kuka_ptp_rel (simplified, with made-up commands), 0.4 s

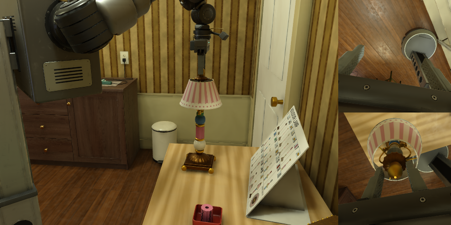R joints 117 0 -124 75 -65 35 33, 592 -69 1174, -1 0 -100, -75 -66 1, 43. L joints 1 133 2 127 -63 35 136, 333 477 1273, 0 0 -100, 0 -100 0, 110. Torso joints 870. Base. Camera -174 -912 1364, 56 77 -31, 81 -59 -1

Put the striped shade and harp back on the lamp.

R: PTP_REL {A1 5.29, A2 1.41, A3 1.95, A4 5.14, A5 -1.03, A6 2.44, A7 2.92}
L: PTP_REL {A1 -0.14, A2 0.06, A3 0.15, A4 0.07, A5 0.08, A6 -0.02, A7 0.19}
